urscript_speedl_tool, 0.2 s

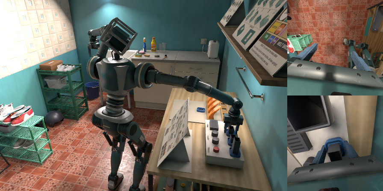R 552 793 1093, 0 100 0, 97 1 -25, 56. L -467 458 1861, 0 100 0, 87 0 -49, 110. Base. Camera 870, -1 43 90, 100 3 0

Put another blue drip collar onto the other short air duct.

speedl(in_tool([-0.002, 0.000, 0.004, 0.00, 0.04, 0.00]), a=5) # right
rq_move(102) # right
speedl(in_tool([0.000, 0.000, 0.000, 0.00, 0.00, 0.00]), a=5) # left
rq_move(0) # left
set_base([0.000, 0.000, 0.00])
